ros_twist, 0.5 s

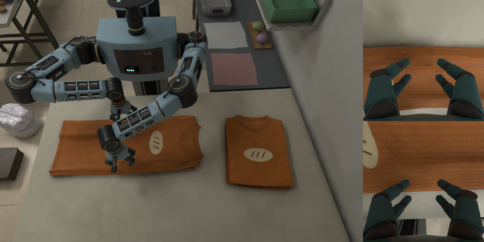R 259 -100 76, 0 0 -100, -2 -100 0, 52, tips 19 -34 131, 19 34 131, -19 34 131, -19 -34 131. L 472 -99 77, 0 1 -100, -2 -100 -1, 52, tips 19 34 131, 19 -34 131, -19 -34 131, -19 34 131. Base. Camera 855 129 1023, -51 3 -86, 6 100 0

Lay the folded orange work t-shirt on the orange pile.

right_twist: {linear: {x: 0.000, y: 0.000, z: 0.000}, angular: {x: 0.00, y: 0.00, z: 0.00}}
right_gripper: {position: 0.053}
right_thumb: {thumb_x: 0.000, thumb_y: 0.000, thumb_z: 0.000}
right_index: {index_x: 0.000, index_y: 0.000, index_z: 0.000}
right_middle: {middle_x: 0.000, middle_y: 0.000, middle_z: 0.000}
right_ring: {ring_x: 0.000, ring_y: 0.000, ring_z: 0.000}
left_twist: {linear: {x: 0.001, y: 0.003, z: -0.001}, angular: {x: 0.00, y: 0.00, z: 0.00}}
left_gripper: {position: 0.052}
left_thumb: {thumb_x: 0.000, thumb_y: 0.000, thumb_z: 0.000}
left_index: {index_x: 0.000, index_y: 0.000, index_z: 0.000}
left_middle: {middle_x: 0.000, middle_y: 0.000, middle_z: 0.000}
left_ring: {ring_x: 0.000, ring_y: 0.000, ring_z: 0.000}
cmd_vel: {linear: {x: 0.000, y: 0.000}, angular: {z: 0.000}}
